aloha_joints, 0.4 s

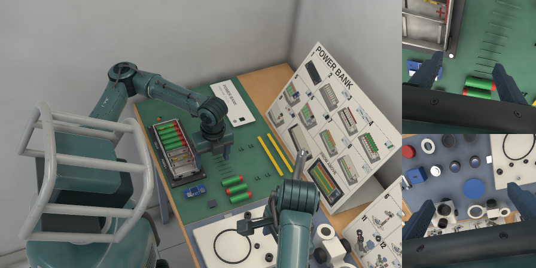R joints 141 42 -109 104 -50 98 -122, 377 -178 270, 0 0 -100, 0 100 0, 110. L joints 86 60 -80 117 91 -97 -32, 400 247 56, 0 0 -100, 100 0 0, 76. Torso joints 245. Base. Camera 85 -511 1125, 23 61 -76, 93 -36 -1
[1.500, 1.044, -1.399, 2.049, 1.590, -1.690, -0.565, 0.69, 2.461, 0.729, -1.901, 1.810, -0.881, 1.713, -2.123, 1.00, 0.245, 0.000, 0.000, 0.000]

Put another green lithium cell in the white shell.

[1.502, 0.823, -1.402, 1.894, 1.560, -1.696, -0.501, 0.69, 2.461, 0.729, -1.901, 1.810, -0.880, 1.712, -2.122, 1.00, 0.245, 0.000, 0.000, 0.000]
